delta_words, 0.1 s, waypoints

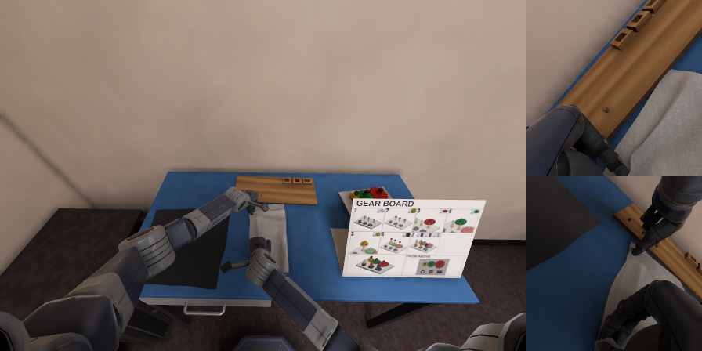R -28 758 308, 0 100 2, -9 -2 100, 1, tips 16 39 123, 24 56 125, 6 55 124, -10 43 56, -22 42 51. L -47 759 524, 0 100 0, -33 0 -94, 0, tips 18 -28 124, 18 -41 122, 6 -45 63, -10 -43 56, -22 -42 51. Base. Head 0 46. Camera 1618, 0 72 70, 100 0 0

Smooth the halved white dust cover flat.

R right 2 down 5 near 3 cw 1 close 1t501512495i498491496m499493497r500500500l500500500 L down 3 away 1 tipaway 0 open 1t500480494i502514493m500500500r500500500l501501501 B500500501 E503499
